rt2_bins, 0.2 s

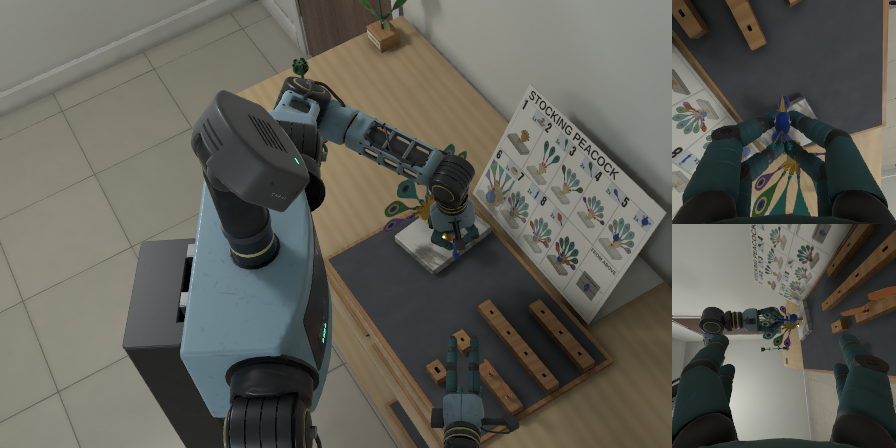R 327 61 216, 11 97 -20, 4 -21 -98, 112, tips 19 -66 131, 19 66 131, -19 66 131, -19 -66 131. L 321 387 167, -1 15 -99, -99 -10 0, 3, tips 19 9 131, 19 -11 131, -19 -6 130, -19 7 130. Base. Camera 310 -729 1669, -12 61 -78, 99 2 -14

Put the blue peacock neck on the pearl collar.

0 128 128 128 128 128 128 0 128 128 128 128 128 128 128 128 128 128 128 128 126 146 132 130 128 157 255 128 129 128 128 127 129 128 127 129 128 129 129 128 128 128
